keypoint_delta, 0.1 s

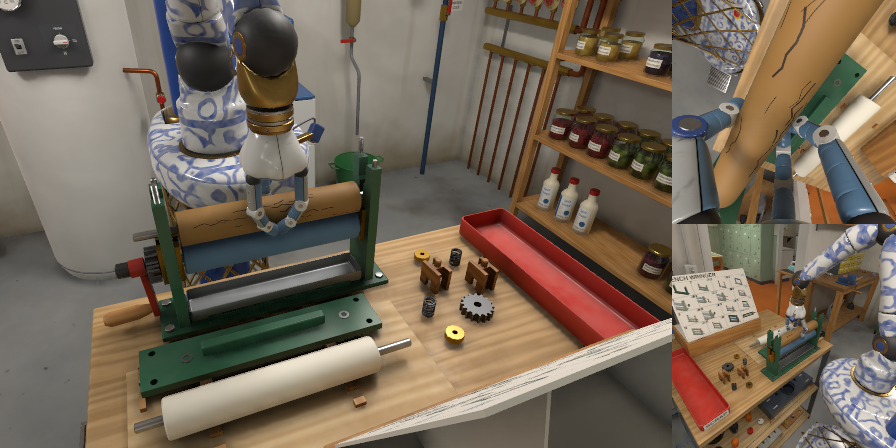R -80 360 553, 0 100 0, 38 0 -92, 29, tips 0 -55 147, 6 3 147, -6 3 147. Base. Camera 519, 1 54 84, 100 -2 0

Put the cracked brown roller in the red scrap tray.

R500500502494500511504500487t500542489i461479456m537479457 B500500500
